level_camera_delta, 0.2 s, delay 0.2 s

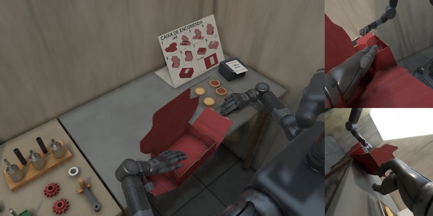R 303 938 899, -76 63 -17, -48 -71 -51, 28, tips 15 23 124, 24 66 125, 6 67 125, -10 40 66, -22 39 60. L 30 990 588, 39 92 7, -70 35 -62, 28, tips 49 -106 74, 27 -143 96, 4 -153 102, -17 -145 97, -40 -123 85. Base. Camera 1838, 0 71 71, 100 0 0

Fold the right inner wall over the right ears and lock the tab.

R479515493500500500493t500504500i500498500m500498500r500500499l501500500 L501507498498500499501t500501501i500500500m500500500r500500500l500500500 B500500500
